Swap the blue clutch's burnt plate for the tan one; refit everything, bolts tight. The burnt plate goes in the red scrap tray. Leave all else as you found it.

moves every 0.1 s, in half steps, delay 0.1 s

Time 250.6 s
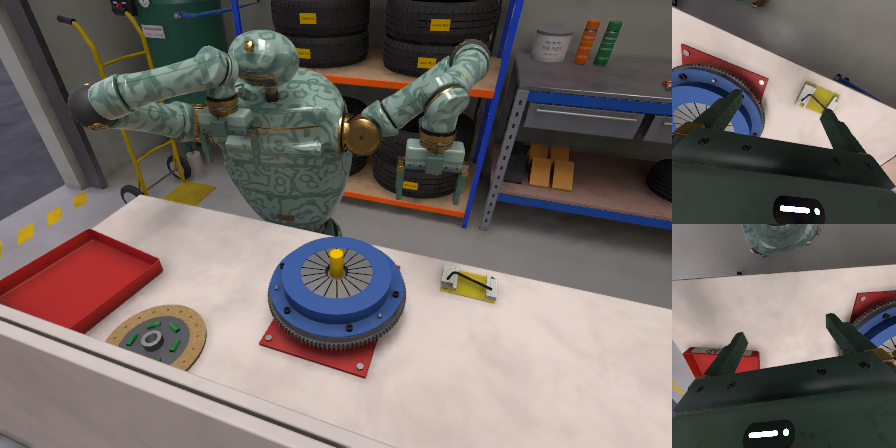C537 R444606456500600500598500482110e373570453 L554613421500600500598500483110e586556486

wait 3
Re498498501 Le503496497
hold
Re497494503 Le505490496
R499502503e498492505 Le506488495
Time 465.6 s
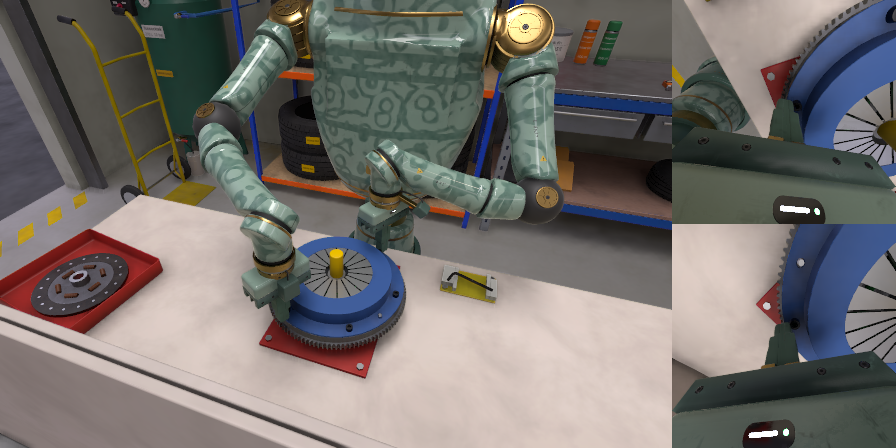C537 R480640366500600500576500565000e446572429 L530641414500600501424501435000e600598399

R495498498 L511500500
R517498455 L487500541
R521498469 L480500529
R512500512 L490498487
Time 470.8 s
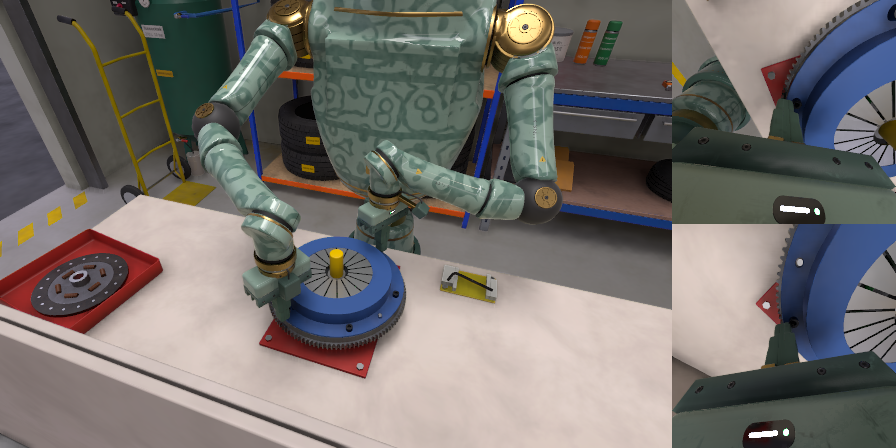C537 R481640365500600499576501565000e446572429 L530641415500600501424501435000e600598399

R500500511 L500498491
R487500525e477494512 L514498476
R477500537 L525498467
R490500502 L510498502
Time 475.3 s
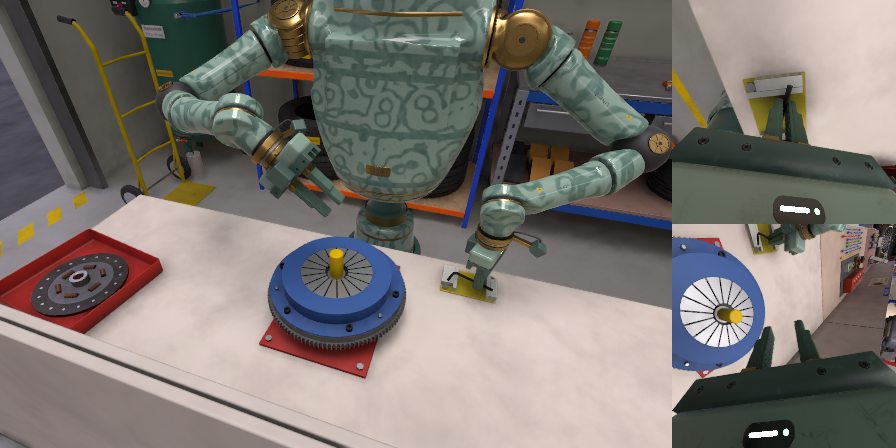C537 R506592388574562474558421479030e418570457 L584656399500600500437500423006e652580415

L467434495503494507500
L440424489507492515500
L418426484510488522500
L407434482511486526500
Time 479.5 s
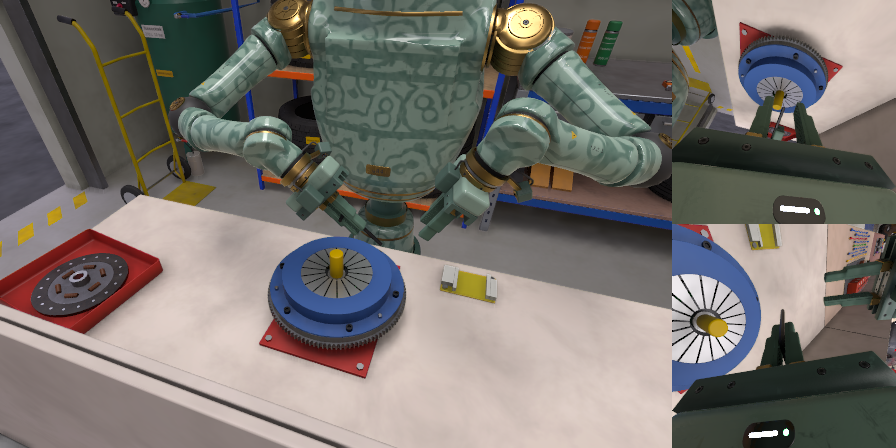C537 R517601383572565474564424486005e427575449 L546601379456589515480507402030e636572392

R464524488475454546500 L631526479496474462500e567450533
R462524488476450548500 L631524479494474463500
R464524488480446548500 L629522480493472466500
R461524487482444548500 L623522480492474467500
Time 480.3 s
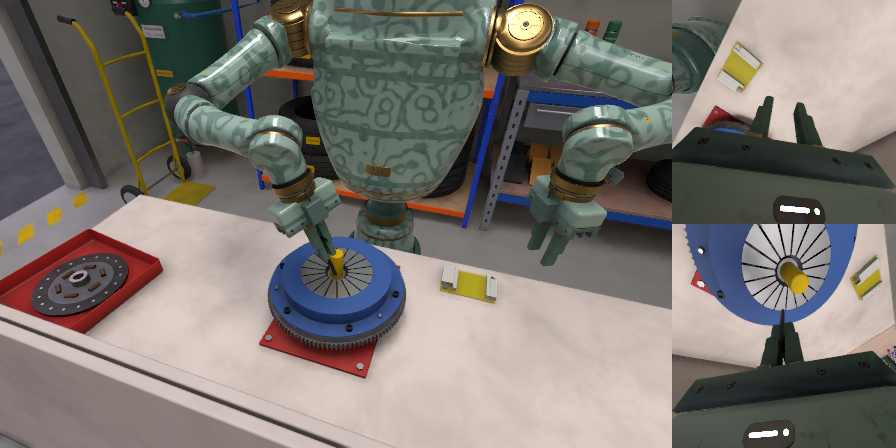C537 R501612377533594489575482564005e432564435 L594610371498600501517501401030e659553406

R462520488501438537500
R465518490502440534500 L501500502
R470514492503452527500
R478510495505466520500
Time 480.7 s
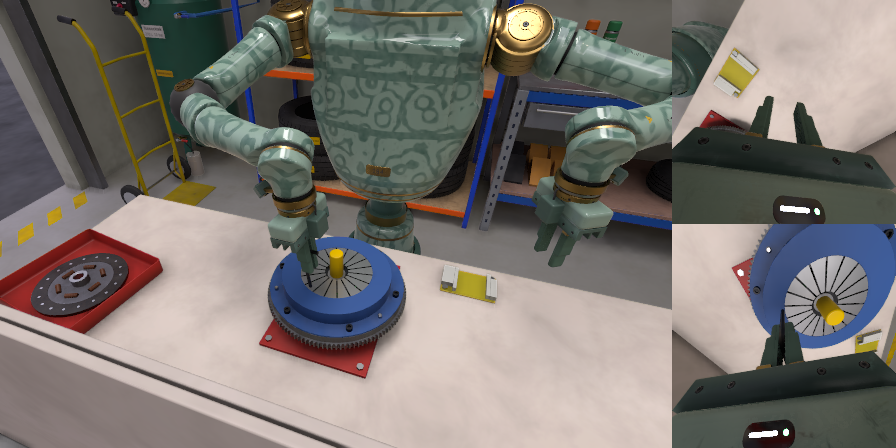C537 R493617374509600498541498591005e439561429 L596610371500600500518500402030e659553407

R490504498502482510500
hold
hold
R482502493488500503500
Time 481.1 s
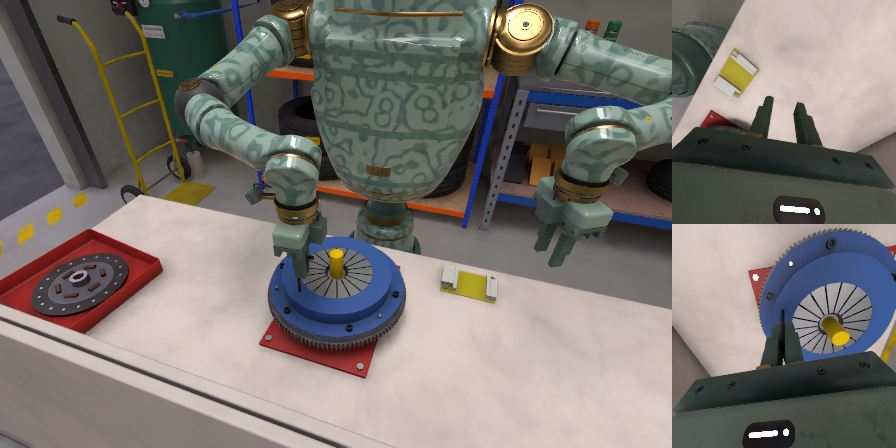C537 R491618373500600500526500597005e441560427 L596610371500600500518500402030e660552407

R467508486477500508500
R469528490473500508500
R483546497475500507500
R494542501485500505500 L500500500
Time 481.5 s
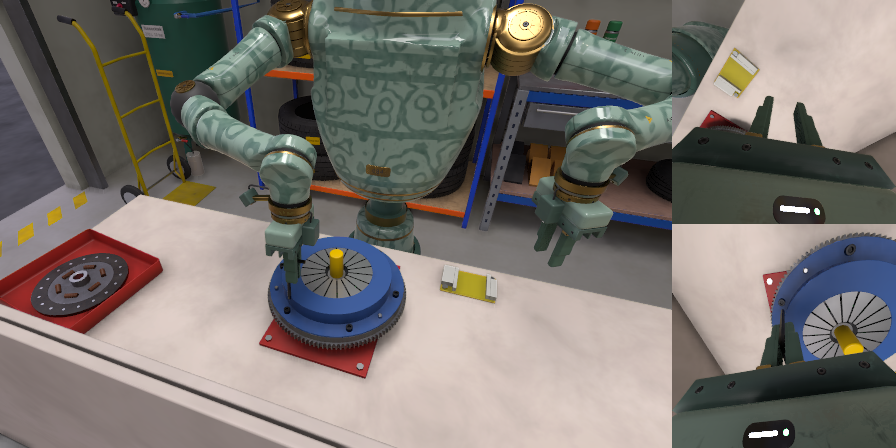C537 R486621371496599487526513596005e437563430 L596610371500600500518500402030e660552407

R499526503
R499512503
hold
hold
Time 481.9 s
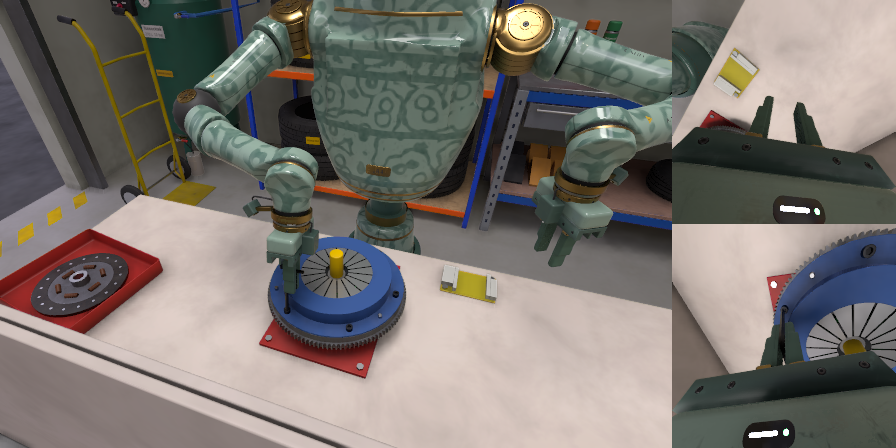C537 R485627371494598480525521594005e436567433 L596610371500600500518500402030e659553407

hold
R500504500
R499502503
R501502506
R502504510504500498500
R502504504514500496500
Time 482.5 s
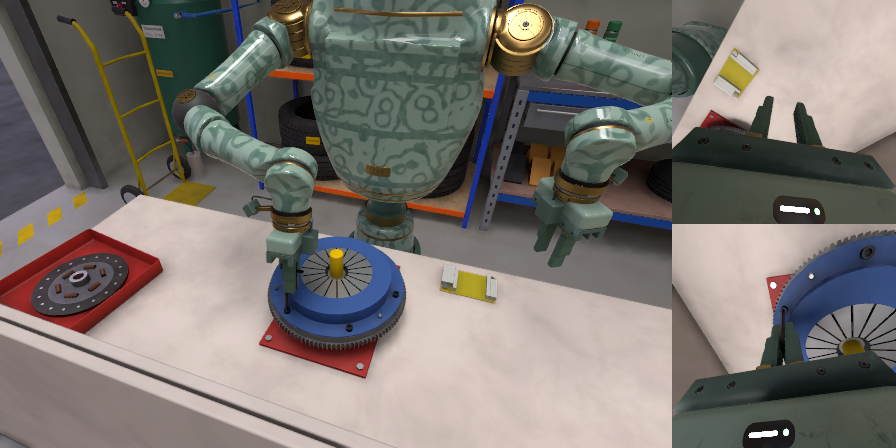C537 R485627371494598480526521594005e436567433 L596610371500600500518500402030e659553407

R499504498525502493500
R497504493529502491500
R496506491526504490500
R498508495516518493500
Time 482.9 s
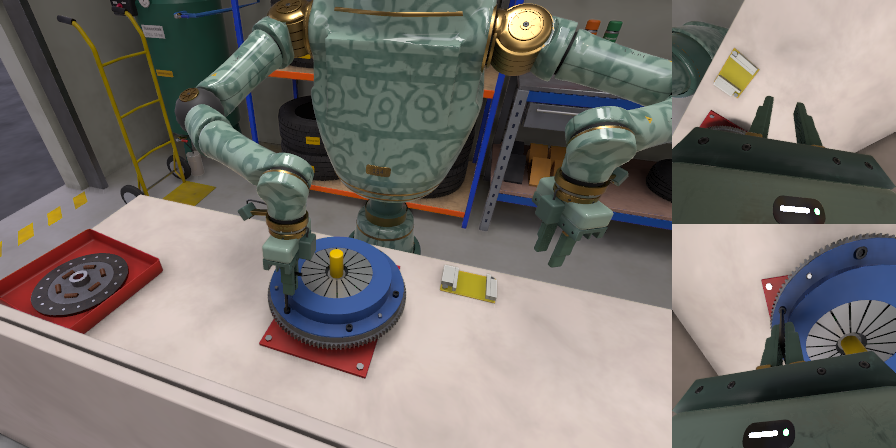C537 R485627370497600493527507596005e439565430 L596610371500600500518500402030e659553407

R498508496505534498500
R497508499502544499500
R497508499502548499500
R497508499500548500500
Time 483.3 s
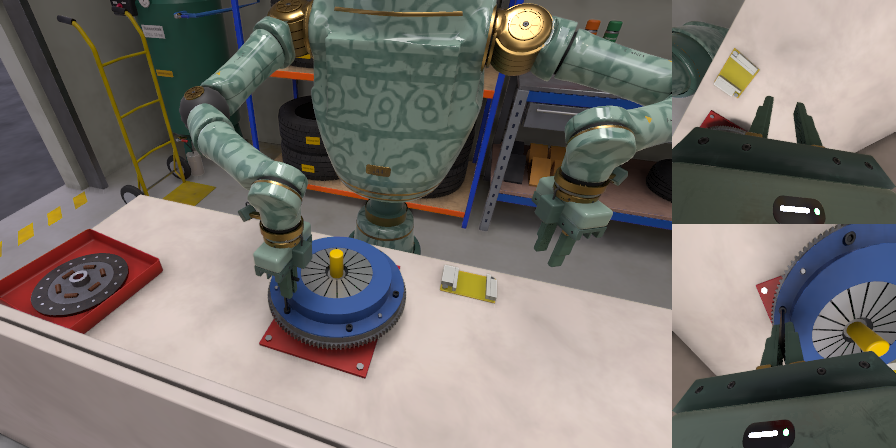C537 R484627369500600500546500589005e442564428 L596610371500600500518500402030e659553407

R498508501500544500500
R498508501502528499500
hold
hold
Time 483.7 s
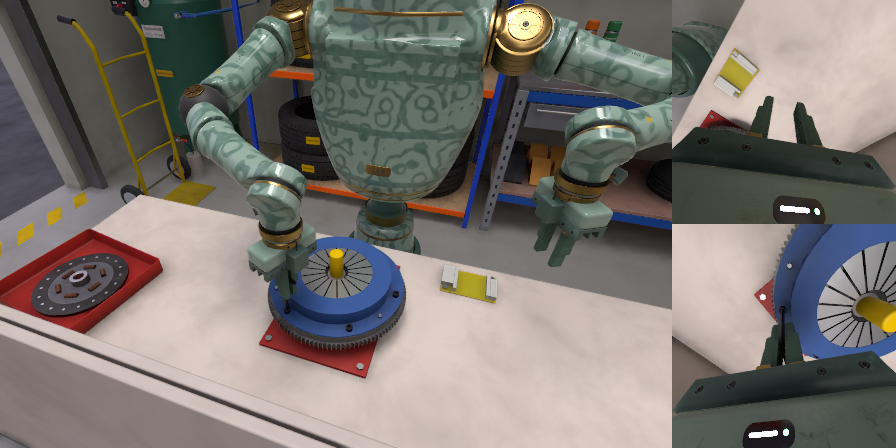C537 R484627368500600500569500572005e442563427 L596610371500600500518500402030e659553407

hold
R499508503500518500500
R496508502500538500500
R496508500502546499500
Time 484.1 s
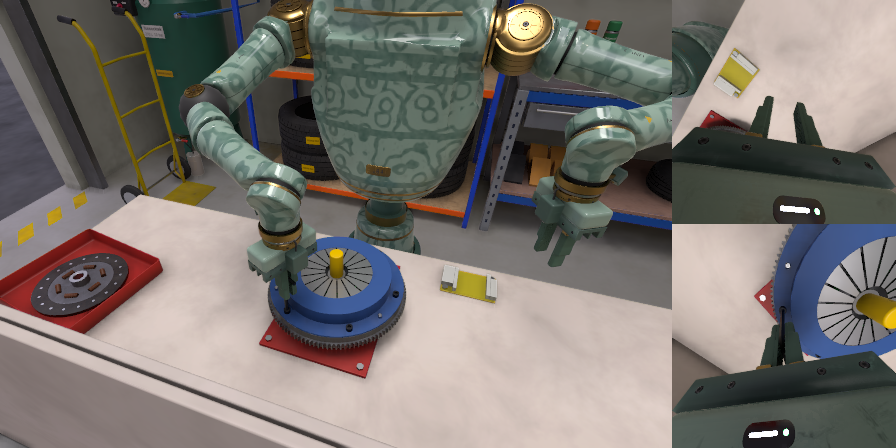C537 R484627368499600500573500568005e442563427 L596610371500600500518500402030e659553407

R496508500502546499500
R496506502500546500500
R496500502500544500500
R497498503500528500500
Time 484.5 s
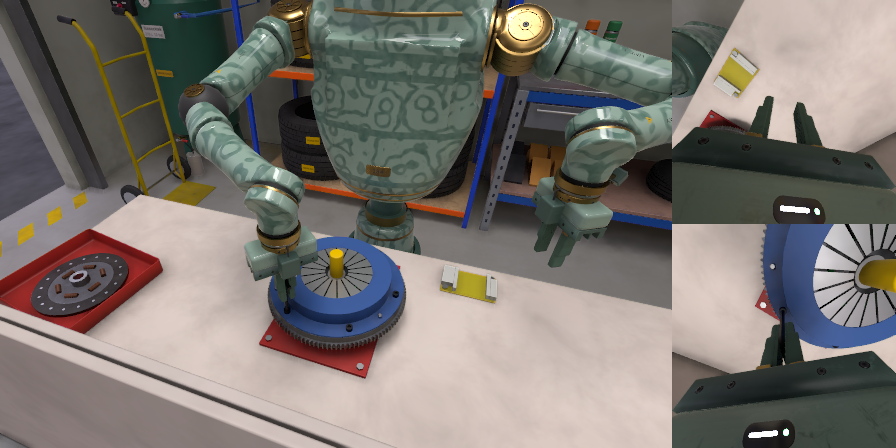C537 R483628367500600500591500541005e442562427 L596610371500600500518500402030e659553407

R499498503500512500500
hold
hold
R499500503500522500500
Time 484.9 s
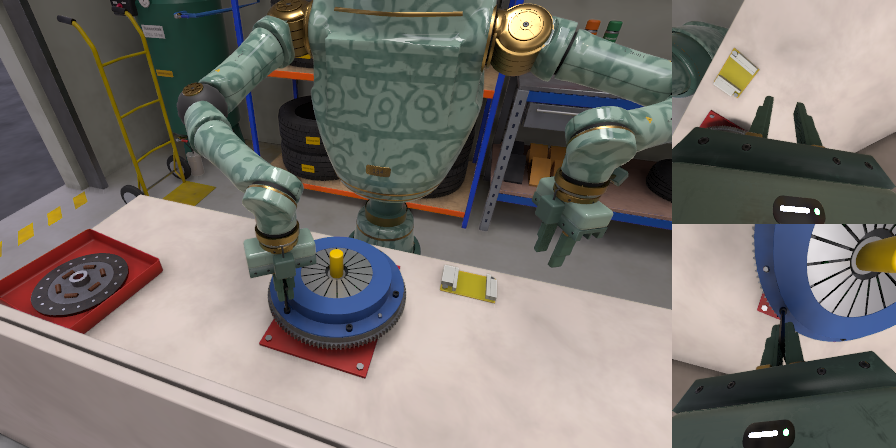C537 R483628367500600500596500530005e442562427 L596610371500600500518500402030e659553407

R498502501500538500500
R498502501500530500500
hold
R501502502502504499500
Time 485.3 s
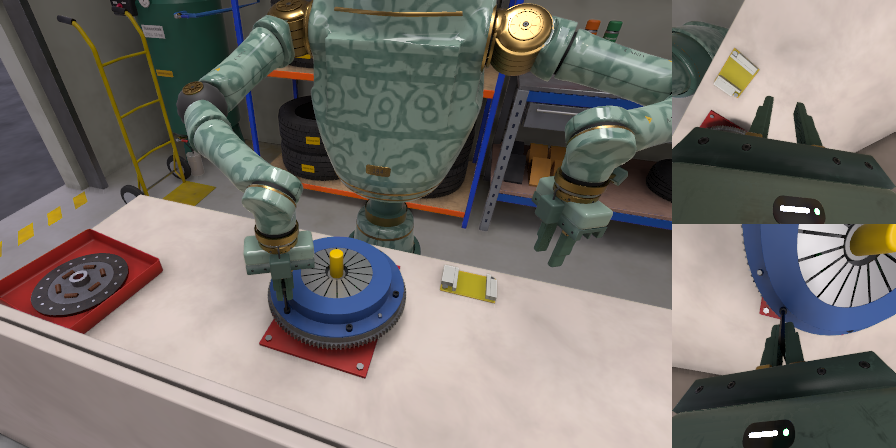C537 R482628367500600500599500514006e442562427 L596610371500600500518500402030e659553407

hold
hold
R499502503500522500500
R496502502500538500500
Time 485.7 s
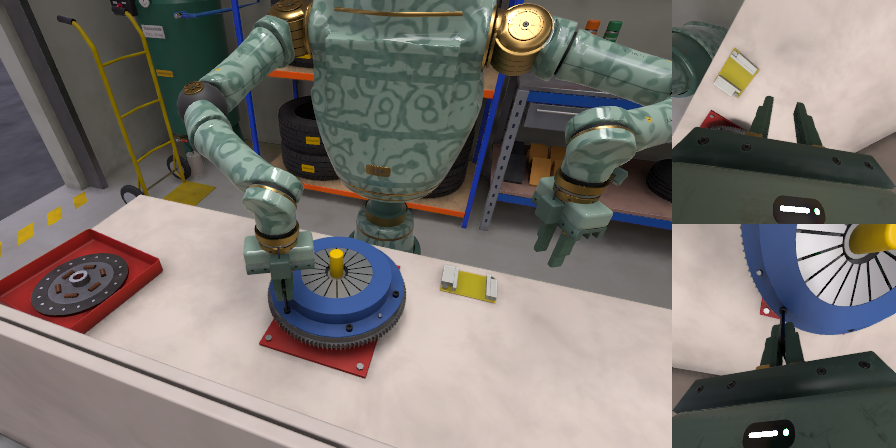C537 R483628367500600500599500513006e442561427 L596610371500600500518500402030e659553407

R498502501501532497500
hold
hold
R501498502502480499500
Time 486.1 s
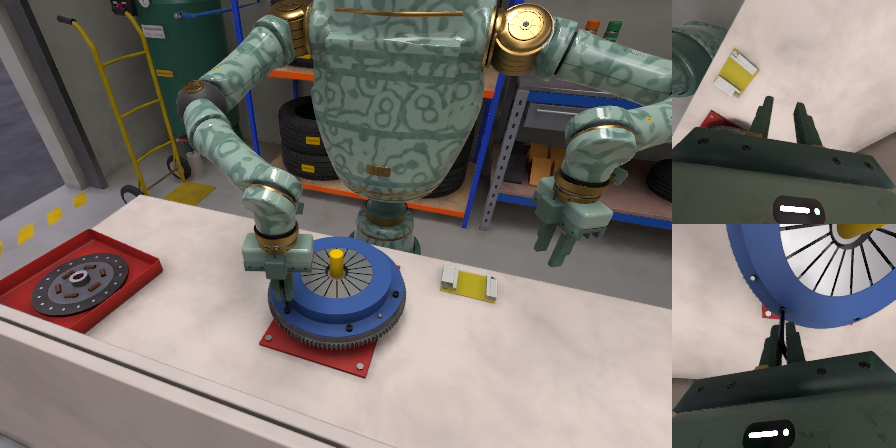C537 R482628367500600500600500496008e442561427 L596610371500600500518500402030e659553407

R503496503502458499500
R503492501502460499500
R503484501500474500500
R503464501500486500500
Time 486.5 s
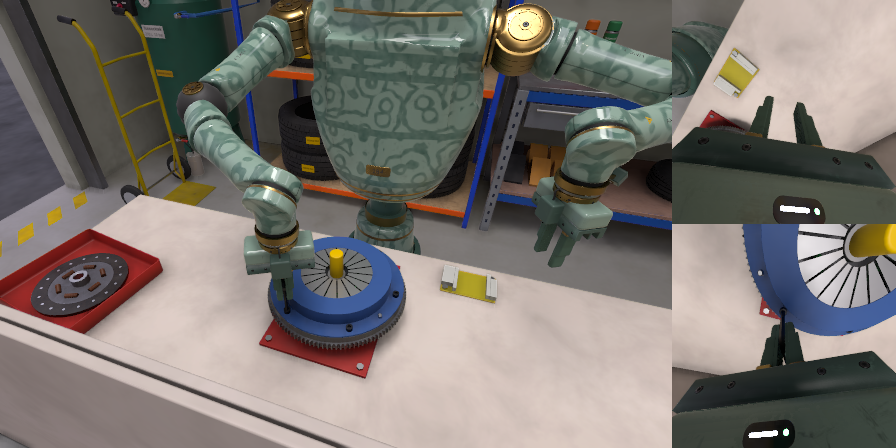C537 R483627367500600501598500518005e442561427 L596610371500600500518500402030e659553407

R506448499500488500500
R530456498500462500500
R556474497500430500500
R570490495502412499500
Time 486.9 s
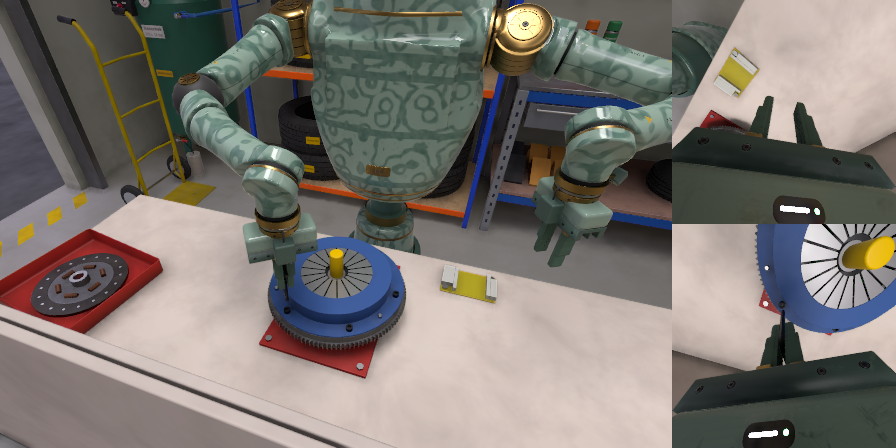C537 R485619367500600500594500535005e442557425 L596610371500600500518500402030e659553407

R572498494502408499500
R572502494500408500500
R568502496500412500500
R556500497500428500500
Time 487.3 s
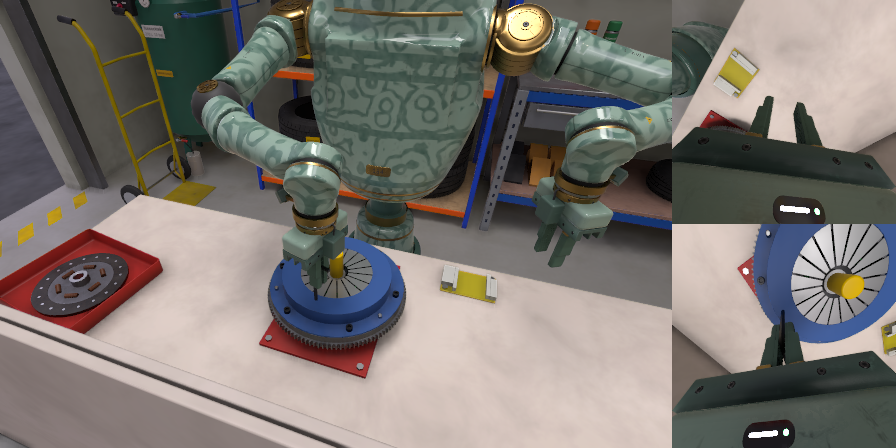C537 R500618366500600501552499585005e452560421 L596610371500600500518500402030e659553407

R540500497499448498500
R522500499499472498500
R507500501500490500500
hold
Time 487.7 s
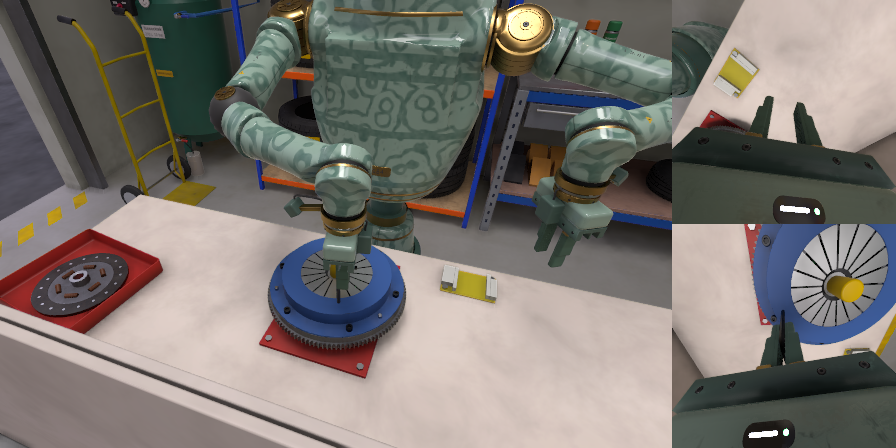C537 R509618366500600501515499599005e459561419 L596610371500600500518500402030e659553407

R498498501
hold
hold
R514502483486500502500
R527508466473500503500
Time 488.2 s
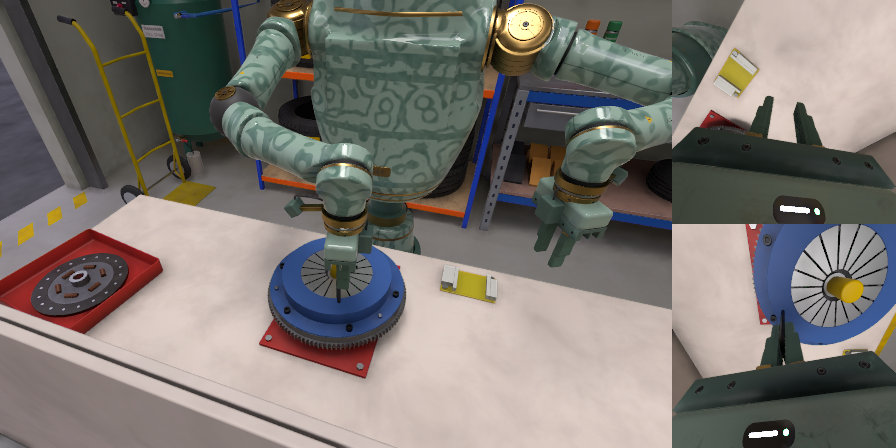C537 R509618366500600501514499599005e459561419 L596610371500600500518500402030e659553407

R525528473471500504500
R517546488473500503500
R507540497
R503524501494498501500
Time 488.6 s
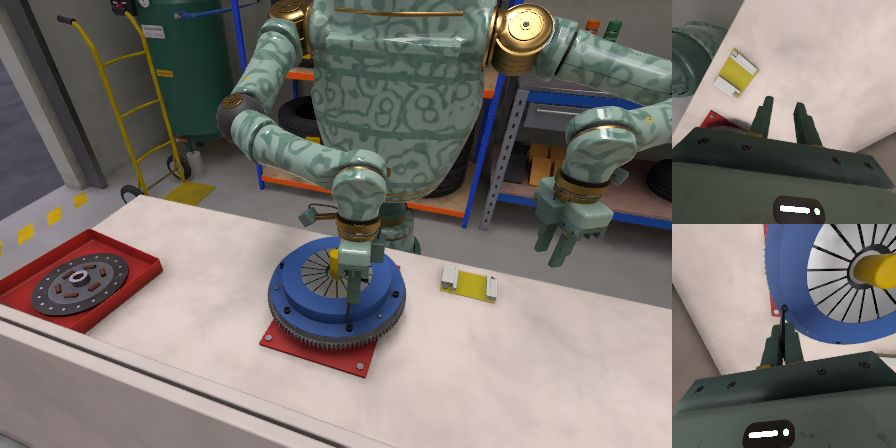C537 R514624361497598482514518597005e461566420 L596610371500600500518500402030e659553407

R501510506
R502504510502500499500
R499502503513502499500
R498502495525502498500
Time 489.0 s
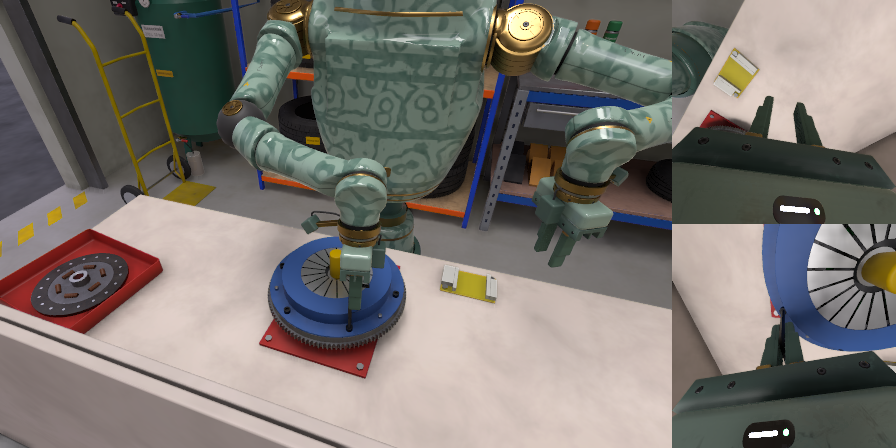C537 R514627361497598479513521597005e461568421 L596610371500600500518500402030e659553407

R498502490529500496500
R498502490526502495500
R497502493516518497500
R498500496504536500500
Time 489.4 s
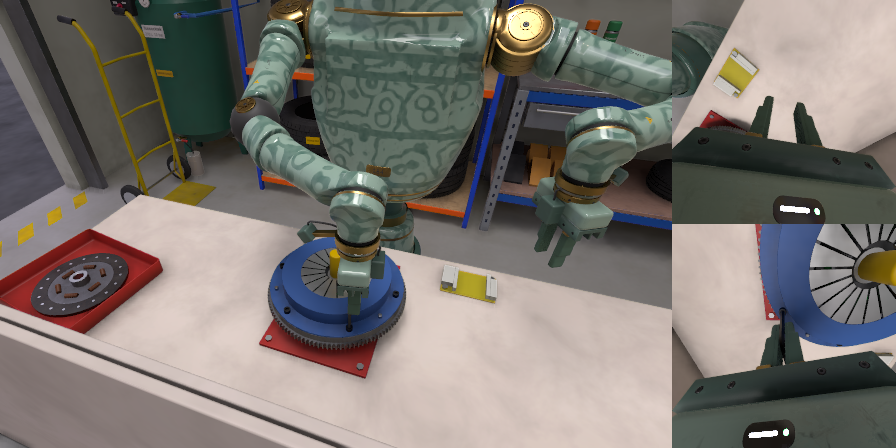C537 R514627359500600498514502599005e469566418 L596610371500600500518500402030e659553407

R497500499500546500500
R497500499500548500500
R497500499500548500500
R497500499500544500500
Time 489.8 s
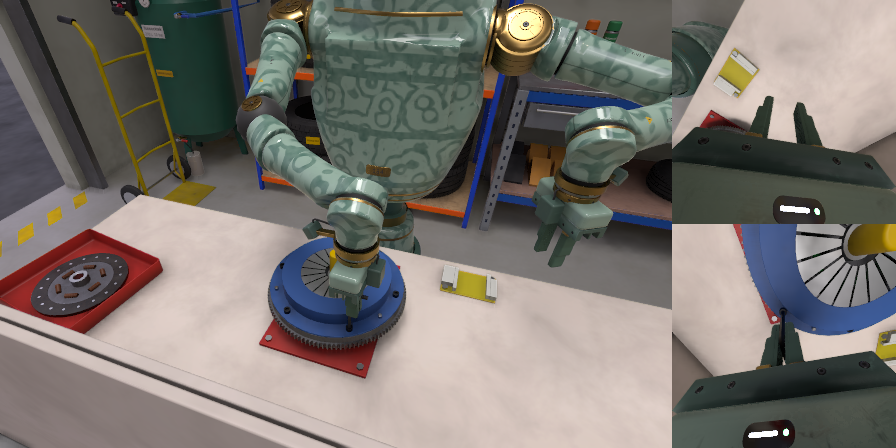C537 R514627358500600500542500591005e471565417 L596610371500600500518500402030e659553407

R498500501500530500500
hold
hold
R501498502502490499500
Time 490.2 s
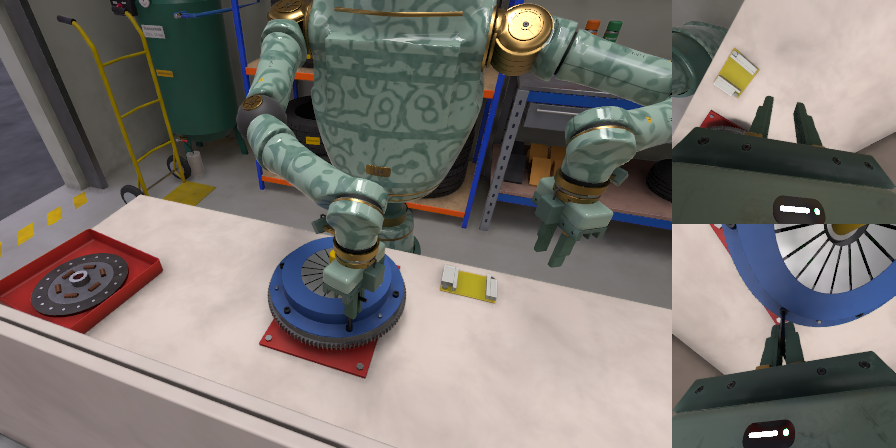C537 R513627358500600500559501581006e471565417 L596610371500600500518500402030e659553407

R502496504502476499500
R502492504500474500500
R501486502500478500500
R500472500500486500500
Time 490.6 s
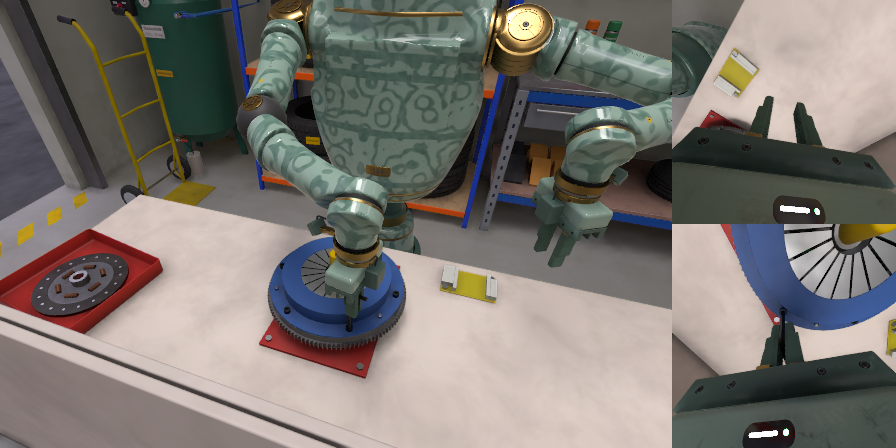C537 R514627358500600500548500588005e471565417 L596610371500600500518500402030e659553407

R502458504500490500500
R512458517500472500500
R523466531500448500500
R530482543502432499500
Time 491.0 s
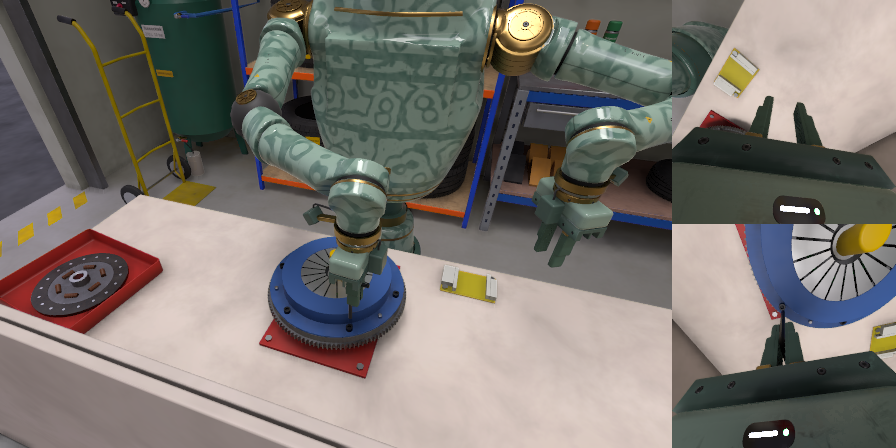C537 R514620360500600500535500594005e469562417 L596610371500600500518500402030e659553407

R533494549503422501500
R534502551503418501500
R535502550500420500500
R535502548500422500500
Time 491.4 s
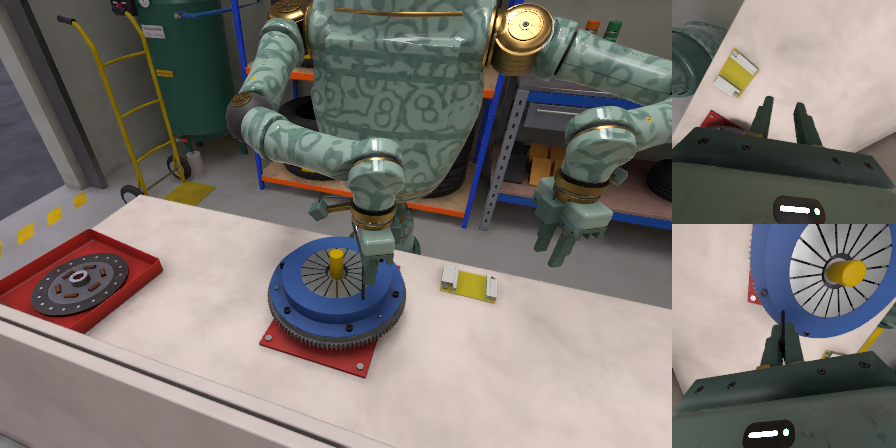C537 R521618369500600500480500598005e466564418 L596610371500600500518500402030e659553407

R531502545500426500500
R525500537502440499500
R519500527502458499500
R510500513500478500500
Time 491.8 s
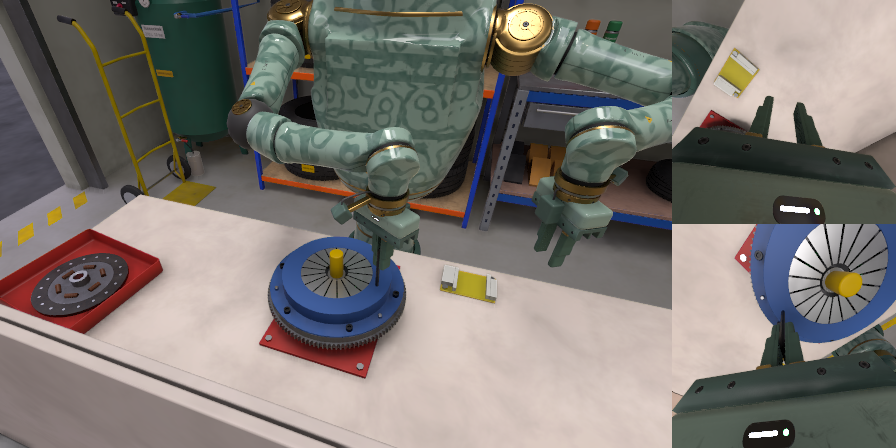C537 R527618379500600500434500575005e466567419 L596610371500600500518500402030e659553407

hold
hold
hold
R521500504491500491500
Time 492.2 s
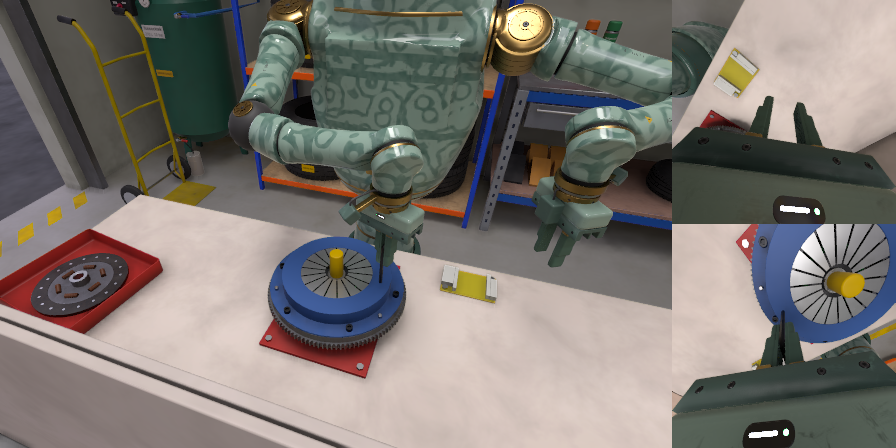C537 R528618380500600500427500568005e467568419 L596610371500600500518500402030e659553407

R543508507484500483500
R537528510480500480500
R521546508483500481500
R507540506488500488500
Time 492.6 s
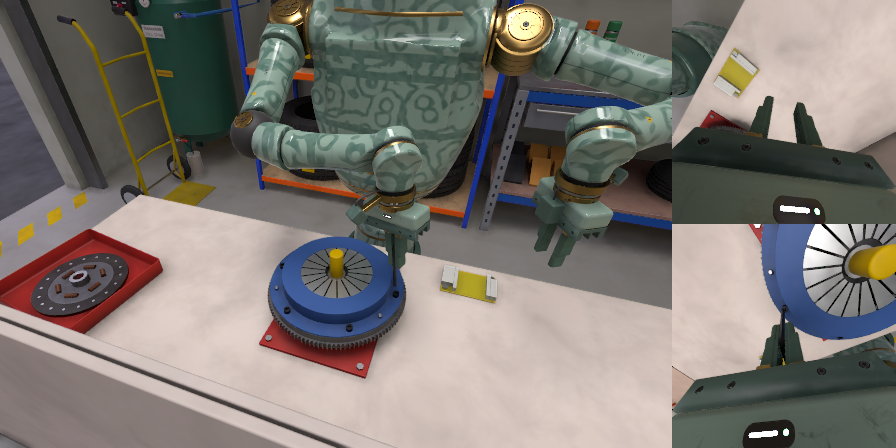C537 R535622382512599489428516567005e466573422 L596610371500600500518500402030e659553407

R500524504
R496510506
R494504507503500501500
R497504503511500510500
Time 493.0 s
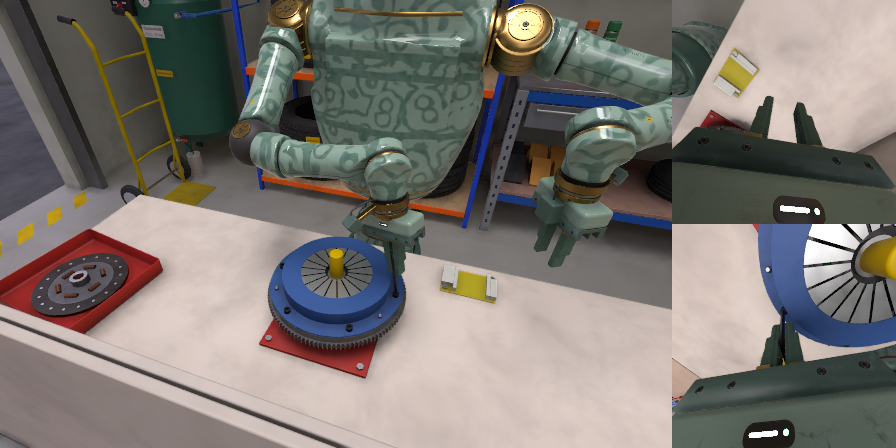C537 R535627382515598485428521566005e463579426 L596610371500600500518500402030e659553407

R503504497519500518500
R508504494521500523500
R508504494520504520500
R505506496511520510500
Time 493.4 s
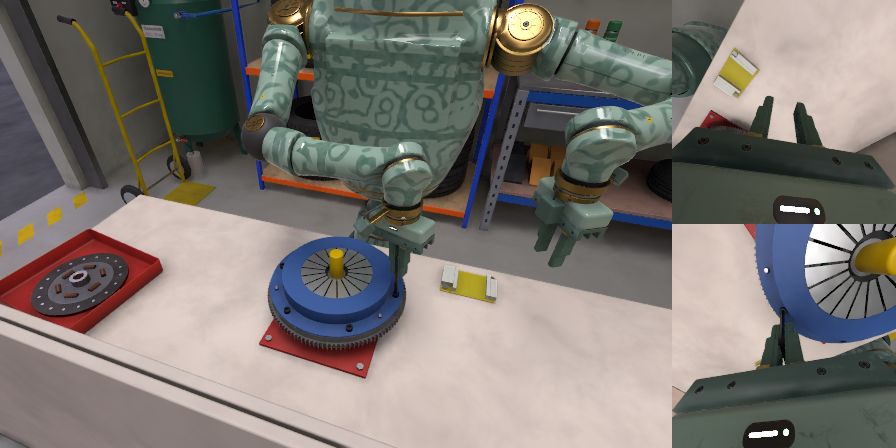C537 R536627381503600497427504568005e471575422 L596610371500600500518500402030e659553407

R501506497503536503500
R501506497500544500500
R499506498502546499500
R499506498502548499500
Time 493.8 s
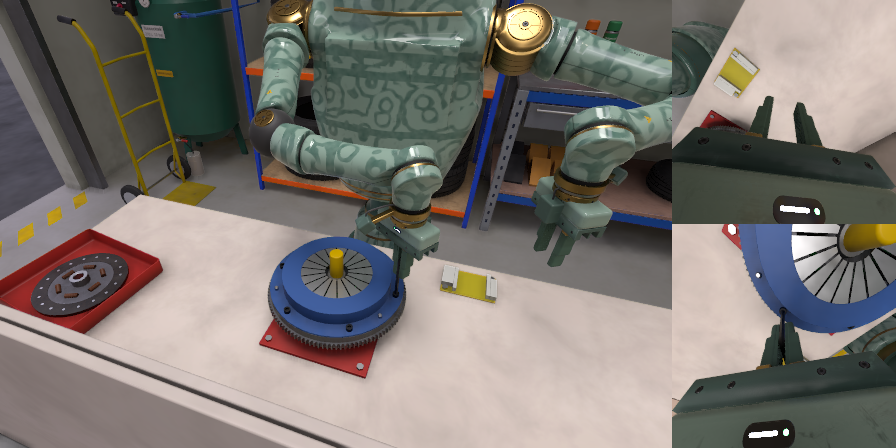C537 R537627381500600500446500584005e475572420 L596610371500600500518500402030e659553407

R499506498500544500500
R500506500501528502500
hold
R498506501
